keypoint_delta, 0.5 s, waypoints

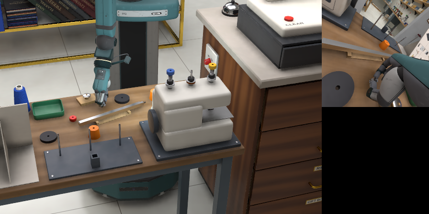R -195 1083 1620, 0 100 0, -21 0 -98, 3, tips 18 33 107, 18 58 108, 7 45 65. Camera 1090, 1 56 83, 100 -2 0

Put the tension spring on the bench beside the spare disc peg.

R500500500502500505500499495t500495500i499504499m500500500
